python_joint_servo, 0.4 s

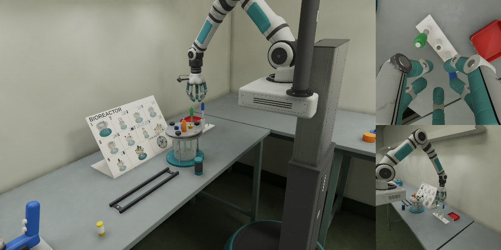R joints 7 36 107 0 37 85, 572 -66 221, 0 0 -100, -5 -100 0, 35, tips 0 -25 146, 25 -8 147, 15 21 147, -15 21 147, -25 -8 147. Torso joints 859. Base. Camera -311 1147 673, 57 -73 -38, -79 -61 -4
arm.servo_j([0.129, 0.620, 1.867, -0.001, 0.653, 1.491])
arm.gripper.move(0.035)
arm.move_thumb(0.000, -0.025, 0.146)
arm.move_index(0.025, -0.008, 0.147)
arm.move_middle(0.015, 0.021, 0.147)
arm.move_ring(-0.015, 0.021, 0.147)
arm.move_little(-0.025, -0.008, 0.147)
torso.move(0.859)
base.move(0.000, 0.000, 0.000)

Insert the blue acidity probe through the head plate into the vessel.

arm.servo_j([0.190, 0.670, 1.787, -0.002, 0.683, 1.448])
arm.gripper.move(0.036)
arm.move_thumb(0.000, -0.025, 0.147)
arm.move_index(0.025, -0.008, 0.146)
arm.move_little(-0.025, -0.008, 0.146)
